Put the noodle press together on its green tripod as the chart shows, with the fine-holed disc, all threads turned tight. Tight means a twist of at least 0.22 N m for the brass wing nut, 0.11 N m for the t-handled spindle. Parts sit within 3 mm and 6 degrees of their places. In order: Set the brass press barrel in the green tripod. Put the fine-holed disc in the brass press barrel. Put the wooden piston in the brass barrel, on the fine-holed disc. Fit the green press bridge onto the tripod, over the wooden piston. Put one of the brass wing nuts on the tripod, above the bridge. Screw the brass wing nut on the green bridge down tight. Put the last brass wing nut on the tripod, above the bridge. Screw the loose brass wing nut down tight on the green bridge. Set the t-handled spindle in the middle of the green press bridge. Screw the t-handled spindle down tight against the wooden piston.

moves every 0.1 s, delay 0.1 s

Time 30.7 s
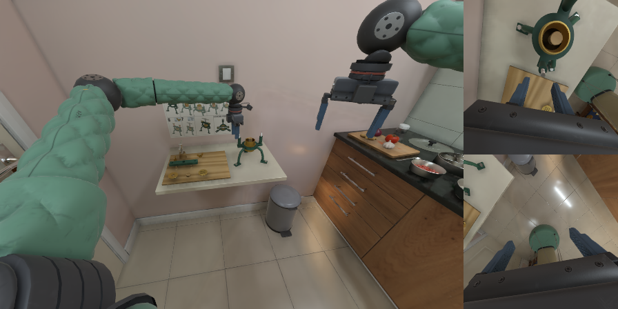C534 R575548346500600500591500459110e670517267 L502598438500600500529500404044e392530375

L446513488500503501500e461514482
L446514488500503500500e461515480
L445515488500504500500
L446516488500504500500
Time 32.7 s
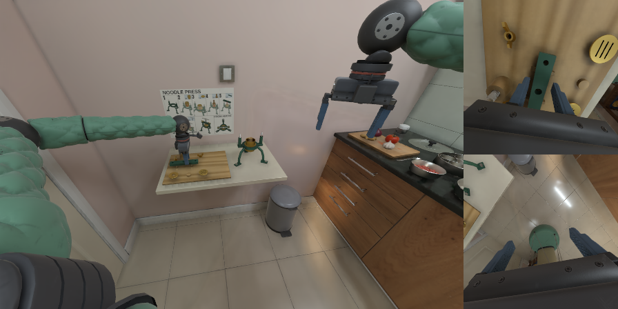C534 R576548346500600500591500459110e671518267 L438630426500600500515500401044e345551343

hold
hold
L501497499500500500460
L501498499500500500460
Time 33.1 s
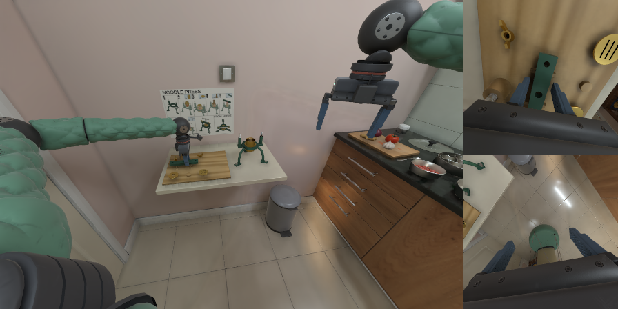C534 R576548346500600500591500459110e671518267 L438632426500600500515500401044e345551343

L501498499500500500460
L500498499500500500466
hold
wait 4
L503487497
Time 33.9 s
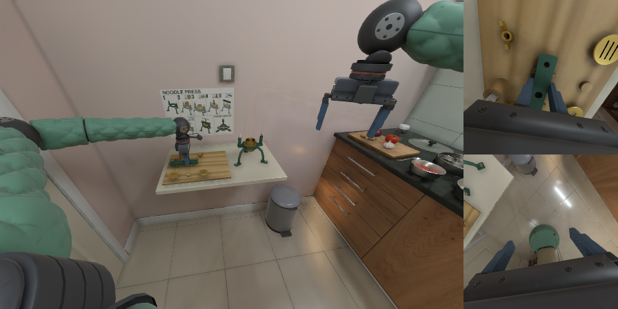C534 R576548346500600500591500459110e671518267 L438632426500600500515500401029e345551343

L508476495
L520464497e512487512
L533458500e521483521
L543457504500500500500e531480529
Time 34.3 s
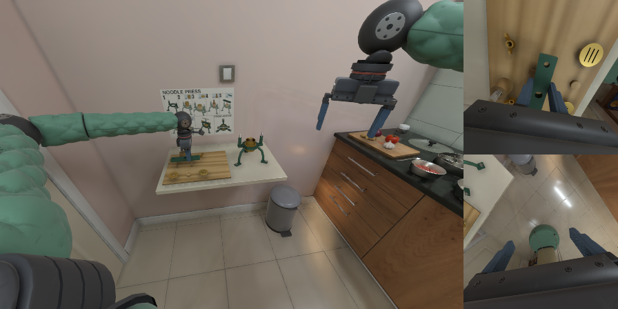C534 R576548346500600500591500459110e671518266 L442625425500600500515500401029e346549344

L547462507e536480532
L548466509e537480531
L548467508e540480531
L548468509e542481530
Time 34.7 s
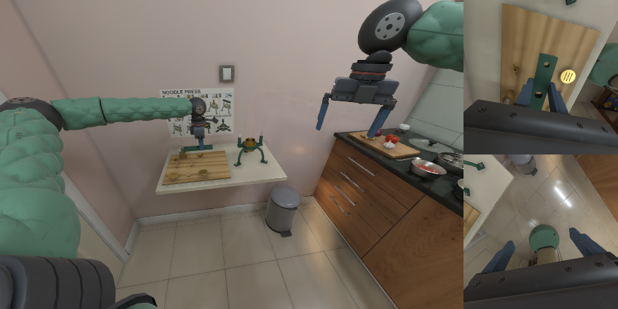C534 R576548346500600500591500459110e671518266 L463608428500600500516500401029e358541354

L550468509e546480530
L550470510
L551470510
L551472510
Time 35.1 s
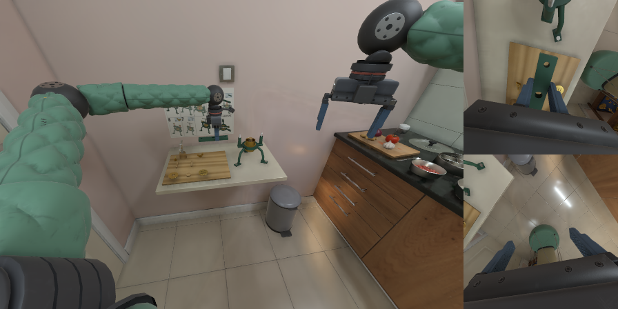C534 R576548346500600500591500459110e671517266 L481598432500600500515500401029e374533365

L551472510e553484524
L552474510e554484522
L553475511e557486521
L554480511e559490520
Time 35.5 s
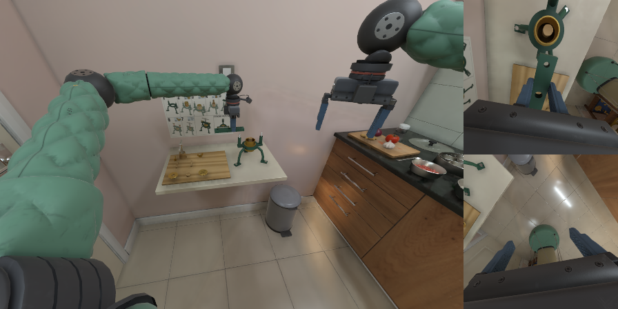C534 R575548346500600500591500459110e670517266 L505587438500600500516500401029e392526373

L553486511
L550499510
L542511508
L527519505e535511511
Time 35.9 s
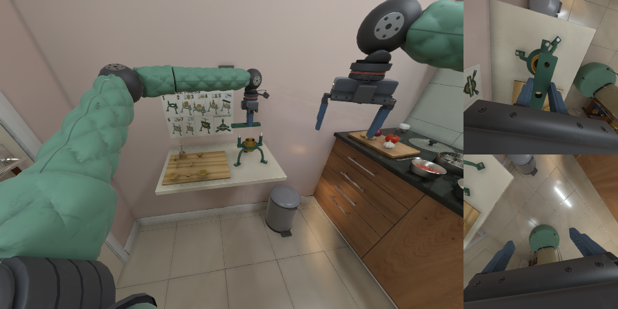C534 R575548346500600500591500459110e670517266 L526584443500600500515500401029e412522380

L511517502e521509507
L501510499
hold
hold
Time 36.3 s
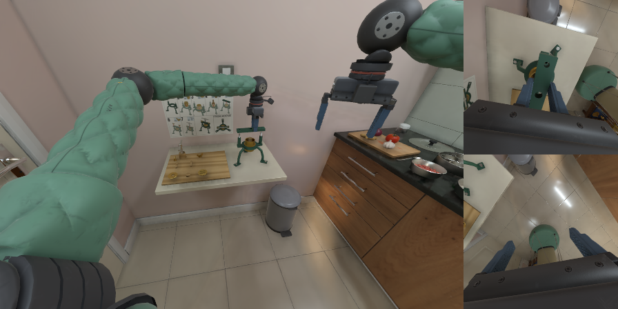C534 R575548345500600500591500459110e670517266 L531591444500600500515500401029e419525382

hold
L500501499
L500503499
L500503499
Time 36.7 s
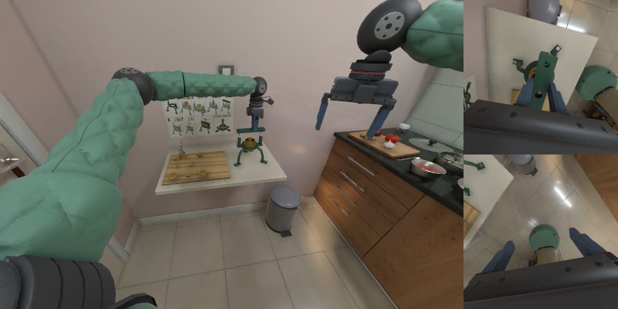C534 R575548346500600500591500459110e670517266 L531592444500600500515500401029e419525382

L500502499
L500502498
L499502498
L499504498
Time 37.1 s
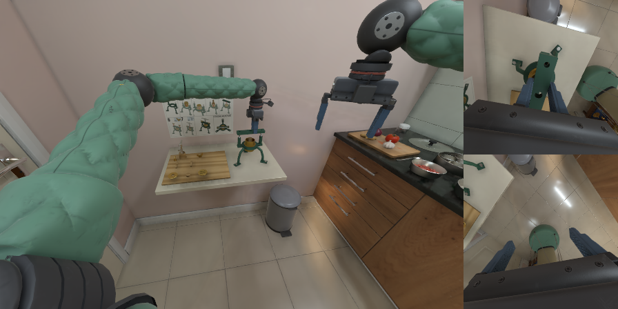C534 R575548346500600500591500459110e670517266 L531594444500600500515500401029e419526382

L500506499
L500508499
L500508499
L500505498
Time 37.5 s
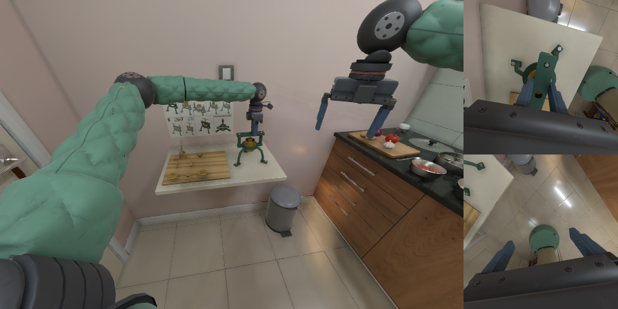C534 R575548346500600500591500459110e670517266 L531598444500600500515500401029e419528383

L500501499
L500498499
hold
hold
L500499499500500500514
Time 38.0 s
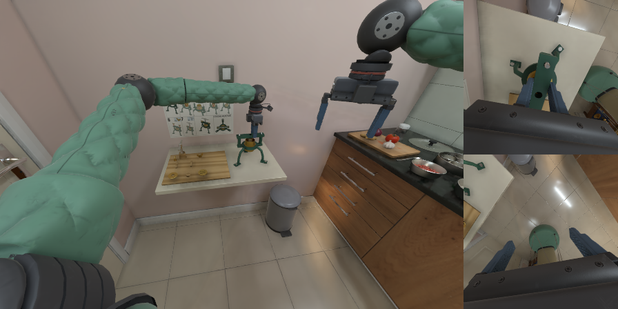C534 R575548346500600500591500459110e670517266 L531600444500600500515500401029e419529383

hold
hold
hold
hold
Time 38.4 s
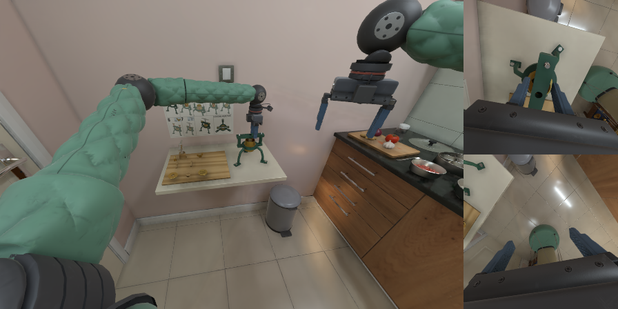C534 R575548346500600500591500459110e670517266 L531600444500600500515500401043e419530383

hold
L499488498e509496501
L495479498500499500480
L480475496500497500500
L463482495500495501500
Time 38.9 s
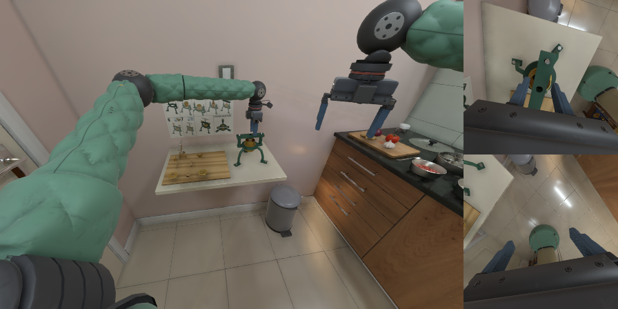C534 R575548346500600500591500459110e670517266 L529595444500600500516500401043e419527382

L450488495500490500500e465501491
L446495494500485500500e462502489
L447500494500482500500e463504488
L448502494500480500500e463507487
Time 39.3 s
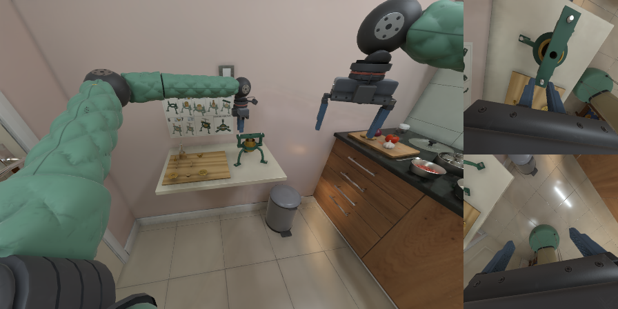C534 R575548346500600500591500459110e670517266 L509591442500600500533500406023e402526377

L450504494500480501500e466509487
L449504494500480501500e466509486
L449505494500481500500e467509485
L448506494499480500500e466510483
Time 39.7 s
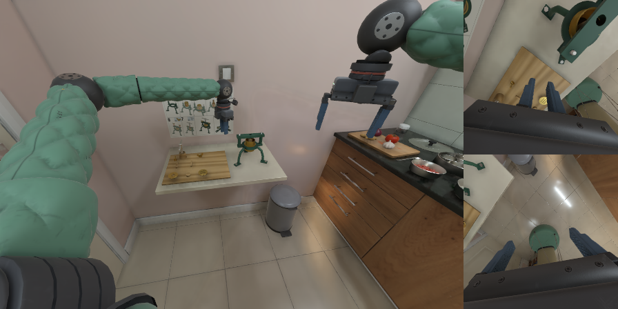C534 R575548346500600500591500459110e670517266 L487594440500600501558501419023e384528370

L450507494499481500500e470512484
L450506494500480500500e470513483
L451507494500481501500e471513482
L450508494500480501500e472512481
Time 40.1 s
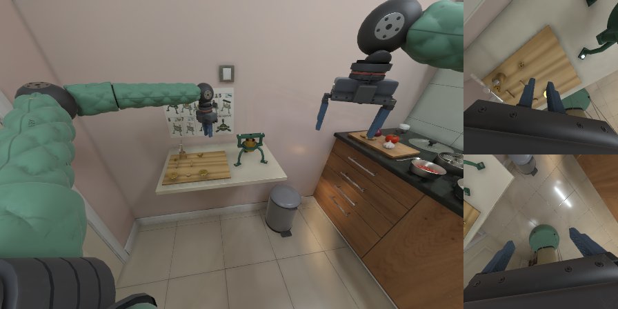C534 R576548346500600500591500459110e671517266 L469597438500600500577500436023e368532361

L449508494500480500500e473512480
L450507494500481500500
L449507494500481500500
L449507494500480501500
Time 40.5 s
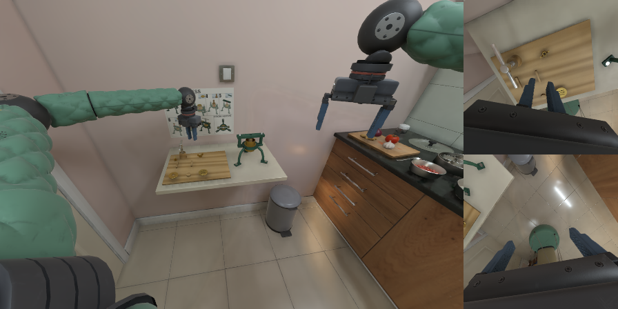C534 R576548346500600500591500459110e671518267 L448601436500600500592500460023e354538350

L450507494500480501500
L452508494500481500500
L455514496500482500500
L463523498500483500500e490510489
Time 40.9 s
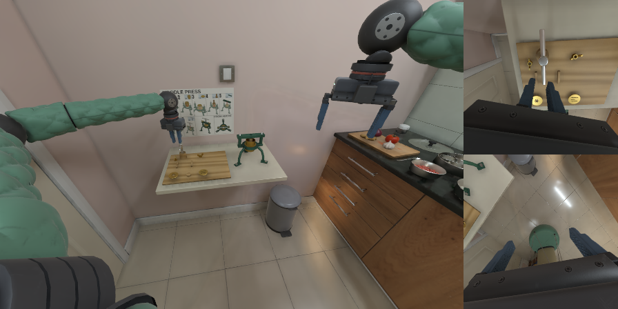C534 R576548346500600500591500459110e671518267 L424605434500600500600500491023e342546339

L479535501500487501500e499504499
L492542504500490501500
L502537505500494500500
L505524504
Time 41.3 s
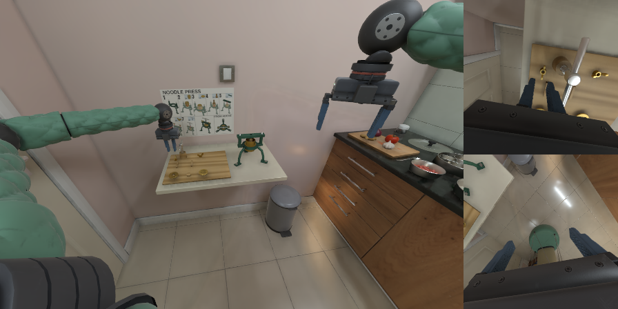C534 R576548346500600500591500459110e671518267 L416618435500600500600500508023e339549336

L503510501
hold
hold
hold
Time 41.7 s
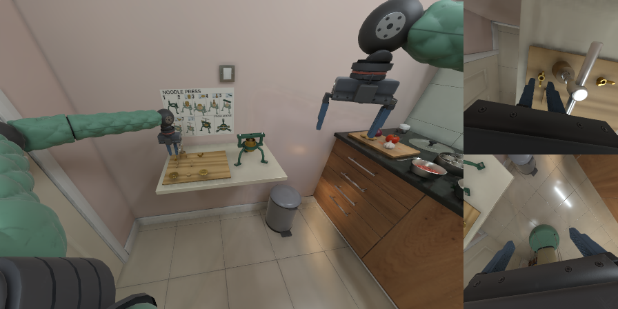C534 R576548346500600500591500459110e671518266 L417625436500600500599500510023e340550337

L501498499
hold
L501498499
L501498499
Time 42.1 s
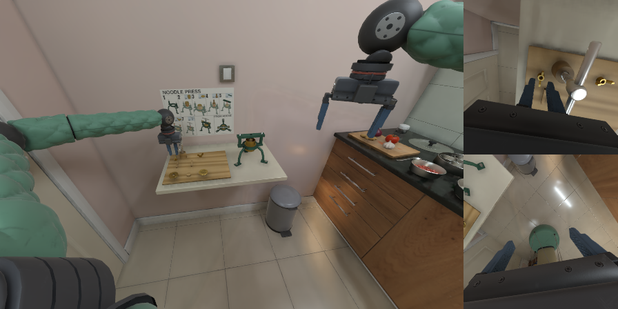C534 R576548346500600500591500459110e671518266 L417625436500600500599500510023e340550337

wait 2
L501506498
L501514498
L500516499
L500510499
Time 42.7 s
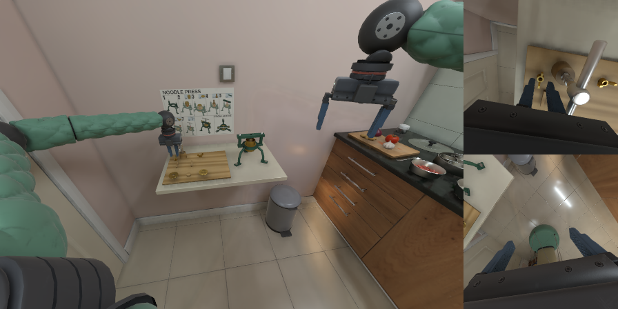C534 R576548346500600500591500459110e671518267 L418629436500600500599500510023e341551338

L500504499
L500500498
hold
L500498498500499500476
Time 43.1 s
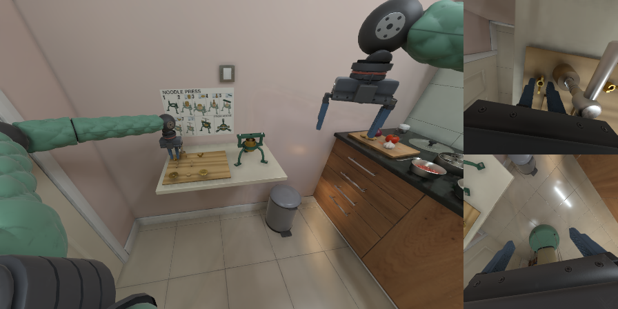C534 R576548346500600500591500459110e671518266 L417632436500600500600500510023e341551338

hold
hold
L501498499
hold
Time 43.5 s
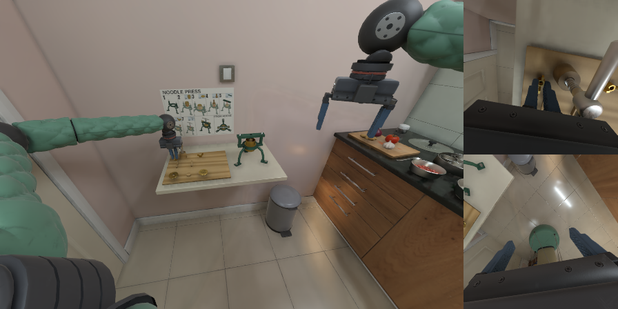C534 R576548346500600500591500459110e671518267 L417632436500600500599500511003e341551338

hold
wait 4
L499498498
hold
hold
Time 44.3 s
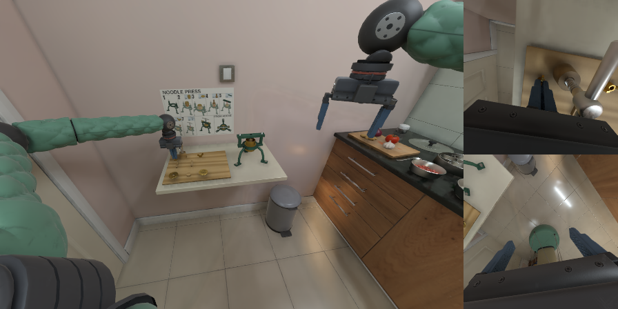C534 R576548346500600500591500459110e671518267 L417632436500600500599500511003e341551338

hold
L501487499
L501474499500501500500
L502459499501503500500e503491503
L504450499500505501500e505487505
